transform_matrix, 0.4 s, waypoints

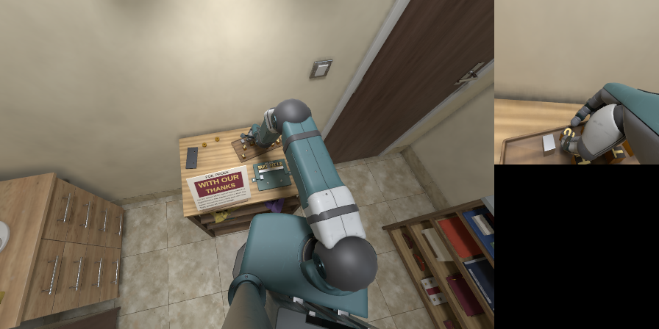R 612 334 41, 2 44 -90, 100 -3 1, 9, tips 15 30 124, 16 64 125, 6 43 74. Base. Head 14 63. Camera 1 188 950, 44 11 -89, 24 -97 0
matrix: 0.025 0.999 0.024 0.612 0.897 -0.033 0.442 0.334 0.442 0.010 -0.897 0.041; gripper: 0.009; thumb: 0.015 0.030 0.124; index: 0.016 0.064 0.125; middle: 0.006 0.043 0.074
base: 0.000 0.000 0.000
head: 0.245 1.104

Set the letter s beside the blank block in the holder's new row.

matrix: 0.021 0.999 0.031 0.613 0.896 -0.033 0.443 0.334 0.444 0.018 -0.896 0.026; gripper: 0.011; thumb: 0.015 0.028 0.124; index: 0.015 0.065 0.125; middle: 0.006 0.043 0.075
head: 0.243 1.103
